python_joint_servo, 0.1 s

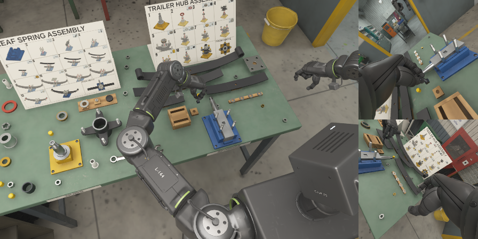R joints 111 85 -99 123 89 -63 14, 452 -310 232, 0 0 -100, 91 42 0, 26, tips 13 12 104, 13 66 105, 6 36 62, -8 34 55, -18 33 50. L joints 80 30 -81 72 115 -68 -54, 563 55 131, -7 -7 -100, 0 100 -7, 0, tips 12 -36 105, 20 -46 106, 5 -48 105, -8 -34 53, -18 -33 48. Torso joints 705. Base. Camera 41 324 988, 45 -17 -88, -30 -95 3
right.servo_j([1.936, 1.491, -1.727, 2.143, 1.550, -1.098, 0.249])
right.gripper.move(0.026)
right.move_thumb(0.013, 0.012, 0.104)
right.move_index(0.013, 0.066, 0.105)
right.move_middle(0.006, 0.036, 0.062)
right.move_ring(-0.008, 0.034, 0.055)
right.move_little(-0.018, 0.033, 0.050)
left.servo_j([1.392, 0.516, -1.406, 1.254, 2.006, -1.181, -0.942])
left.gripper.move(0.000)
left.move_thumb(0.012, -0.036, 0.105)
left.move_index(0.020, -0.046, 0.106)
left.move_middle(0.005, -0.048, 0.105)
left.move_ring(-0.008, -0.034, 0.053)
left.move_little(-0.018, -0.033, 0.048)
torso.move(0.705)
base.move(0.000, 0.000, 0.000)

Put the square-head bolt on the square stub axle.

right.move_ring(-0.008, 0.034, 0.054)
left.servo_j([1.423, 0.544, -1.368, 1.388, 2.065, -1.193, -0.804])
left.move_thumb(0.013, -0.040, 0.103)
left.move_index(0.020, -0.044, 0.105)
left.move_middle(0.005, -0.047, 0.105)
